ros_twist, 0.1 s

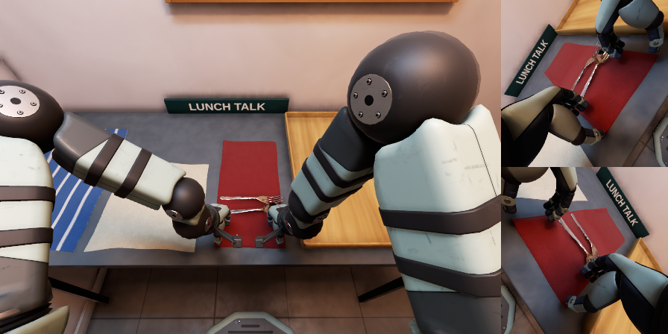R 370 -68 48, -21 1 -98, 96 20 -20, 46, tips 13 10 104, 18 68 105, 3 69 105, -10 70 102. L 368 74 56, -21 -1 -98, -96 20 20, 46, tips 13 -10 105, 18 -69 105, 3 -69 105, -11 -69 102. Base. Head 0 53. Camera 127 0 652, 61 0 -80, 0 -100 0

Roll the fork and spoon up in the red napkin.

right_twist: {linear: {x: -0.021, y: -0.005, z: -0.048}, angular: {x: -0.04, y: -0.26, z: 0.00}}
right_gripper: {position: 0.046}
right_thumb: {thumb_x: 0.000, thumb_y: 0.000, thumb_z: 0.000}
right_index: {index_x: 0.000, index_y: 0.000, index_z: 0.000}
right_middle: {middle_x: 0.000, middle_y: 0.000, middle_z: 0.000}
right_ring: {ring_x: 0.000, ring_y: 0.000, ring_z: 0.000}
left_twist: {linear: {x: -0.012, y: -0.006, z: -0.048}, angular: {x: 0.00, y: -0.26, z: 0.00}}
left_gripper: {position: 0.046}
left_thumb: {thumb_x: 0.000, thumb_y: 0.000, thumb_z: 0.000}
left_index: {index_x: 0.000, index_y: 0.000, index_z: 0.000}
left_middle: {middle_x: 0.000, middle_y: 0.000, middle_z: 0.000}
left_ring: {ring_x: 0.000, ring_y: 0.000, ring_z: 0.000}
cmd_vel: {linear: {x: 0.000, y: 0.000}, angular: {z: 0.00}}
head: {pan: 0.00, tilt: 0.00}
